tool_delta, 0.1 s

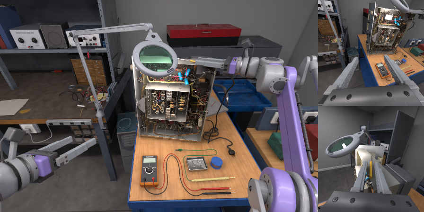R 163 236 636, -88 6 48, 48 0 88, 22. L -233 364 329, 35 37 86, 93 -22 -28, 80. Camera 1624, 0 58 81, 100 0 0

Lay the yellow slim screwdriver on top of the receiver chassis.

R501501497500500500500 L500500500
